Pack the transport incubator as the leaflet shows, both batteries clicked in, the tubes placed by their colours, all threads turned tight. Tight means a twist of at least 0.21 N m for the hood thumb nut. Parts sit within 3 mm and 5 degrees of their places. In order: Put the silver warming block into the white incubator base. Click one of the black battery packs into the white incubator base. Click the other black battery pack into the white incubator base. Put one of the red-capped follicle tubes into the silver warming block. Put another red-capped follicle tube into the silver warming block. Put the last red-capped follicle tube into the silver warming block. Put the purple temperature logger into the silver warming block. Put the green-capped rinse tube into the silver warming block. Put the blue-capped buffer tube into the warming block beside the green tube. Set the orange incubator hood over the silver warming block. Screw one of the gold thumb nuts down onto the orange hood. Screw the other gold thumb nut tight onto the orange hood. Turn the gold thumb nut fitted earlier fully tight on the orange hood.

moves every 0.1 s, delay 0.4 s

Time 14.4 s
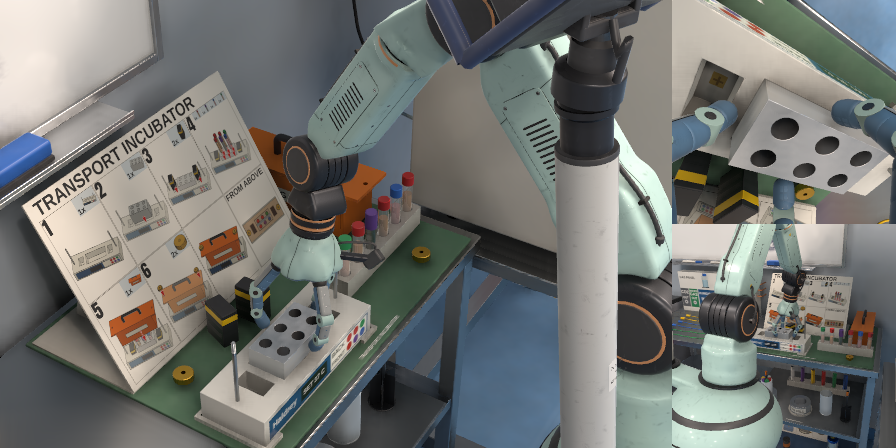C537 R488751537487598485450481415077t500454647i541523647m459523647e541621516

R460490518502526494500t500512500i489494500m511494500
R457493520503528494500t500506500i495498500m505497500
R458498520504528494500t500504500i495498500m505497500
R464503516504525495500t500504499i496498499m504497499
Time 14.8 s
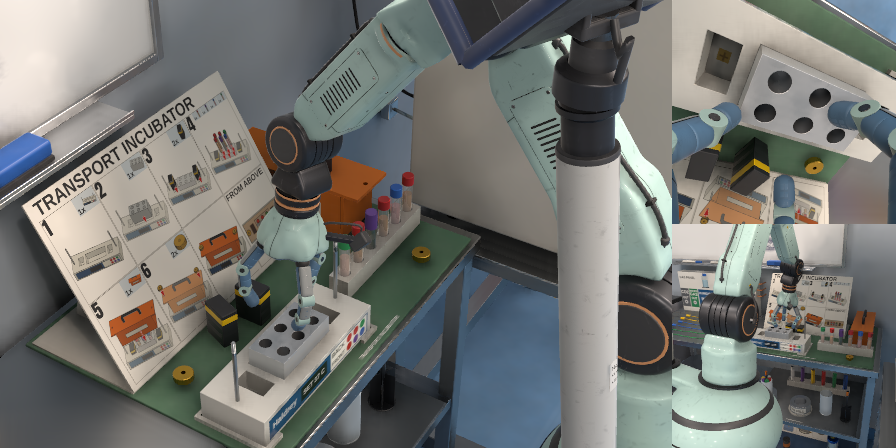C537 R482743538489599489438485423067t500459647i537521647m464521647e542620513

R476510511503518497500t500507498i492495497m509495497
R488515506502511498500t500500499i499499500m501500500
R496511502501505499500t500498501
R499504500
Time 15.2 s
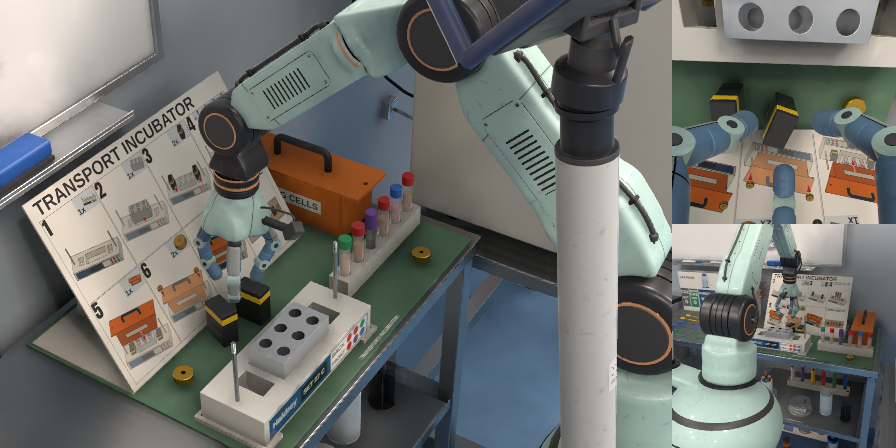C537 R462740548497600498410496457044t500471647i527516647m473515647e528631516

hold
Rm499500500
R500501500
R502506501500501500500
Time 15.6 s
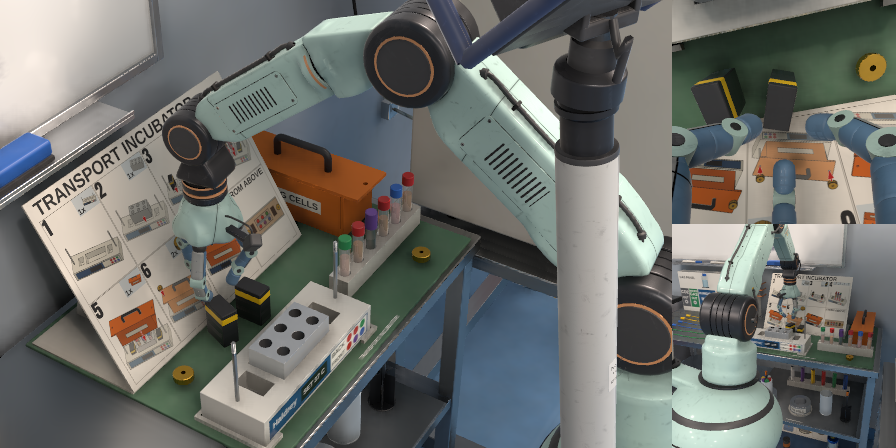C537 R457744550500600500404500471038t500473646i524514646m477514646e524636518

R504512501500502500500
R503520501
R500525501
R499521500
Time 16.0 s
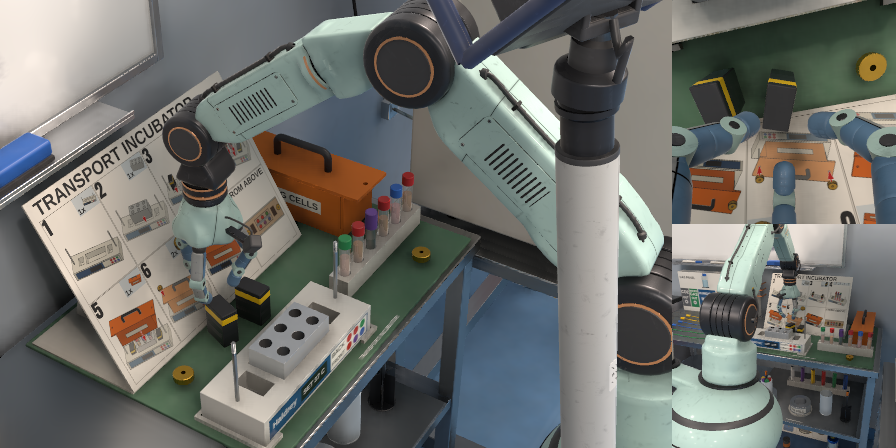C537 R457745550500600500404500471041t500471647i525514646m475514647e524636518

R500512500
R500505500500500500500
hold
hold
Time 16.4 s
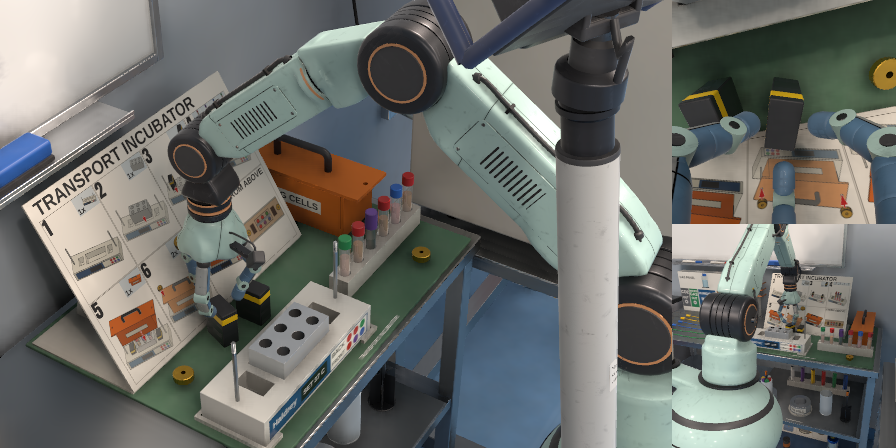C537 R458753550500600500404500472041t500472647i525514646m475514647e522639519

hold
hold
Rt500506500i496498500m504498500
hold
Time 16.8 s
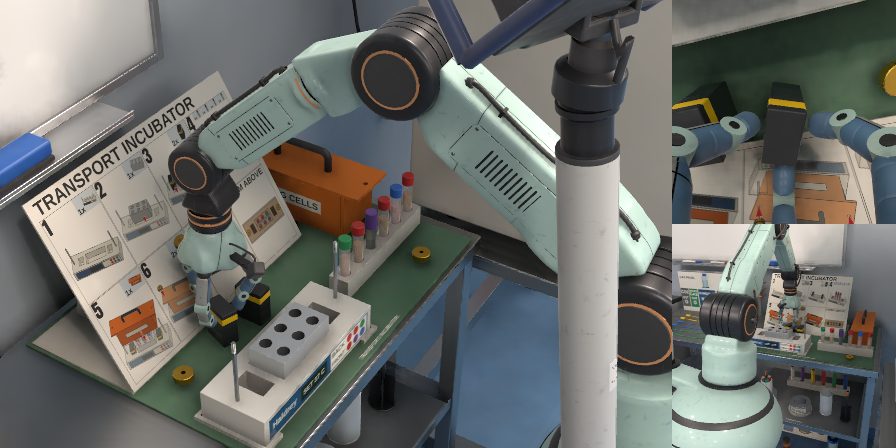C537 R458756550500600500404500472041t500472647i525514646m475514647e521641520

Rt500506500i496498500m504498500
Rt500506500i496498500m504497500
Rt500501499i496497500m504497500
Ri500499500m502499500
Rt500514494i486491493m514492493
Rt500526487i473484482m528485482
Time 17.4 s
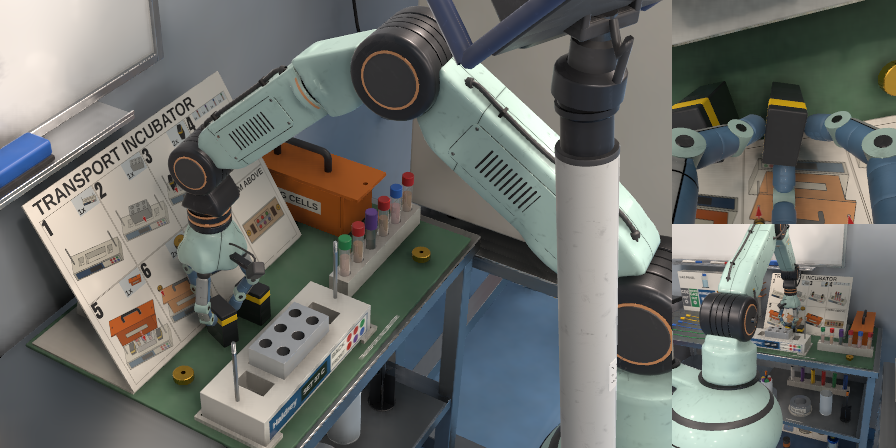C537 R458756550500600500404500472032t500477647i521512647m479512647e521641520

Rt500533480i464479471m536479471
Rt500531481m534479473
Rt500530482m532479474
hold
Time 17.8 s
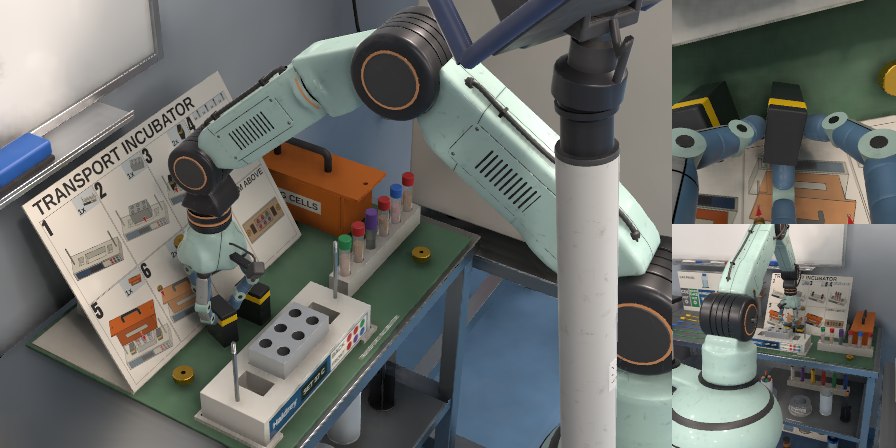C537 R458756550500600500404500472027t500479646i519511646m482511646e521641520

hold
R500488500
R500476497
R500470486500497500500
R501471472500493500500
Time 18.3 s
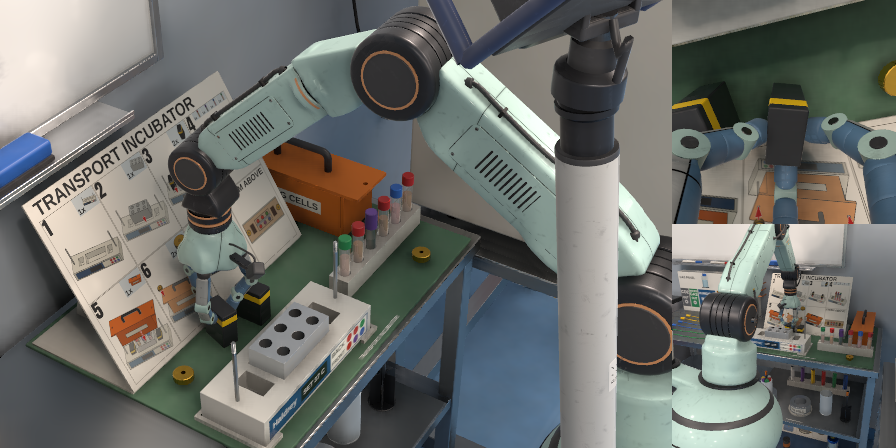C537 R458756550500600500404500472024t500481646i518511646m484511645e521641520

R502472461500491501500
R503473455500491501500
R507475456500490501500
R513476458499489500500
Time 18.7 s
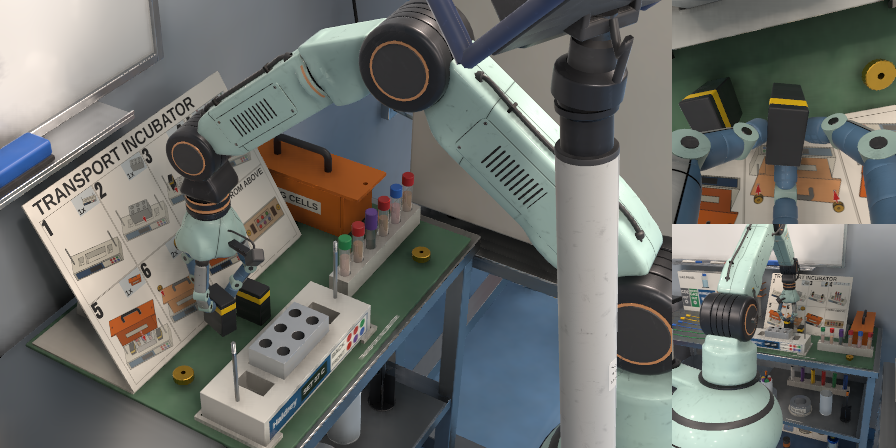C537 R458748548500600500404500470024t500481646i518511646m484511645e524636517

R522484464499488499500i465478472m531478474
R528494470499488498500
R525503477499490498500
R517510483499493498500
